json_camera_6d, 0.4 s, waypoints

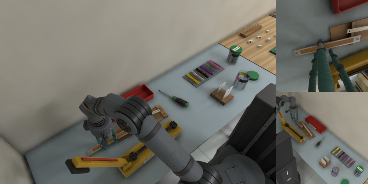R -143 242 990, 10 63 77, 50 -70 51, 54. Base. Camera 924, -4 -66 -75
{"arm": {"position": [-0.143, 0.242, 0.990], "rotation": [-0.860, -0.332, 0.387, 0.499, -0.702, 0.507], "gripper": 0.054}, "base": [0.000, 0.000, 0.000]}

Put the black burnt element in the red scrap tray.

{"arm": {"position": [-0.016, 0.198, 0.922], "rotation": [-0.902, -0.290, 0.319, 0.427, -0.706, 0.565], "gripper": 0.046}, "base": [0.000, 0.000, 0.000]}
